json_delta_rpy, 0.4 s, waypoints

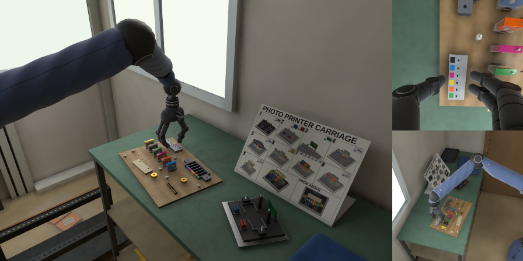R 428 -1002 44, 0 4 -100, -9 99 4, 48, tips 0 -36 177, 15 35 178, -15 34 178. Base. Camera -692 -567 736, 79 -39 -47, -45 -89 -1

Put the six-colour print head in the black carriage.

{"arm": {"position": {"x": 0.0, "y": 0.0, "z": -12.0}, "thumb": {"thumb_x": 0.0, "thumb_y": 0.2, "thumb_z": -0.2}, "index": {"index_x": 0.0, "index_y": 0.1, "index_z": -0.1}, "middle": {"middle_x": 0.0, "middle_y": -0.1, "middle_z": -0.1}}, "base": {"forward": -0.1, "left": 0.0, "turn_left": 0.0}}
